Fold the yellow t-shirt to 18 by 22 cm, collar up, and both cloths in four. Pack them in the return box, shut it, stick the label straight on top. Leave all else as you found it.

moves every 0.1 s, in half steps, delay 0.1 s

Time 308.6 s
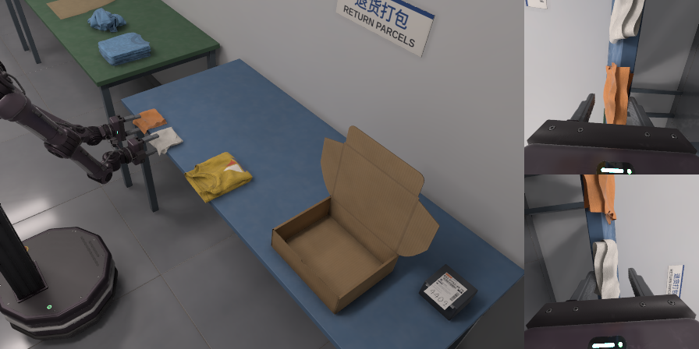C545 R397810610573507568505400504060e341741525 L371810641582507557495600495060e262748592

R500500500 L502500501
R500498500 L502498501
R500498500 L500500500
hold
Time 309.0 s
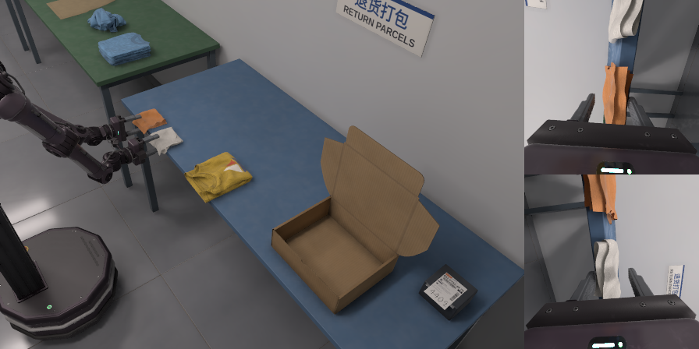C545 R397811610573507568505400504060e339742526 L371810642582507557495600496060e263748592

L498498499
hold
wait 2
R499496497
hold
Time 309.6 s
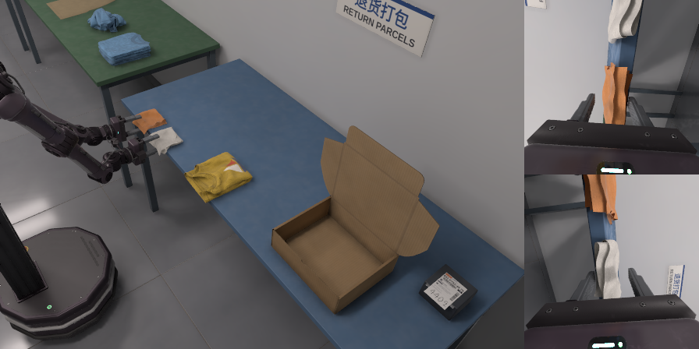C545 R397811610573507568505400504060e338742526 L372811642582507557495600495060e263748592

hold
hold
R498496499500500500497 L498498499500500500497
hold
hold
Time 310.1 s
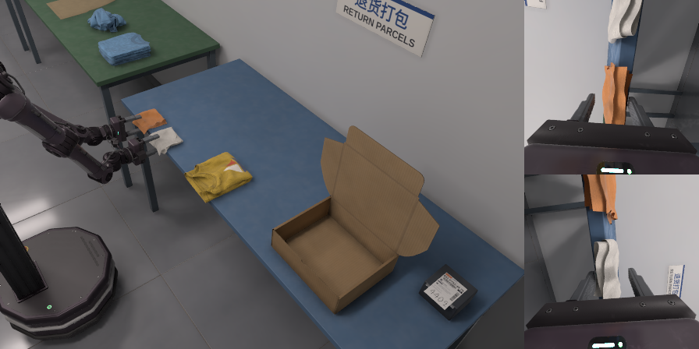C545 R397810610573507568505400504060e339742526 L372811642582507557495600495060e263748592

hold
hold
R497498498500500500497 L497498501500500500497
hold
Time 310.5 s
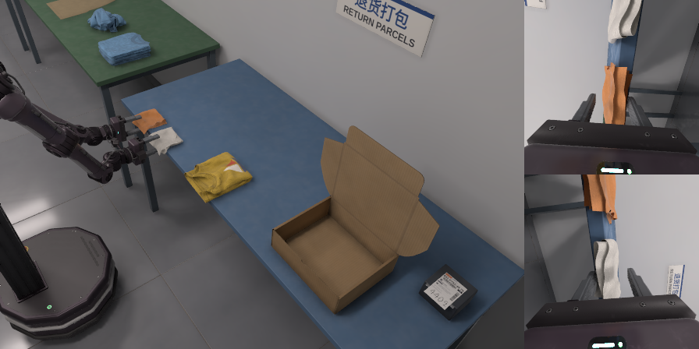C545 R397810610573507568505400504057e339742526 L372811642582507557495600495057e263748592

R498496499500500500497 L498498499500500500497
R498496499
R499498497500500500497 L498498499500500500497
hold
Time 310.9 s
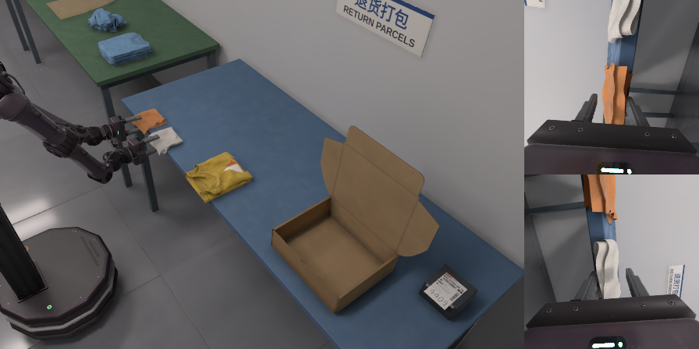C545 R397810610573507568505400504051e339742526 L371811642582507557495600495051e263748592

R498496499500500500497 L498498499500500500497
hold
R498498499501500498497 L498498499500500500497
R498498499
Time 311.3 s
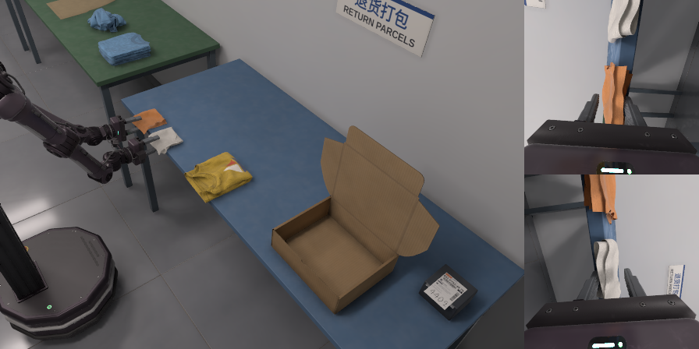C545 R397810610573507568505400504045e340742525 L371811642582507557494600495045e263748592

R497496498500500500497 L498498499501500498497
R499496497
R499498497500500500497 L498498499500500500497
L498496499
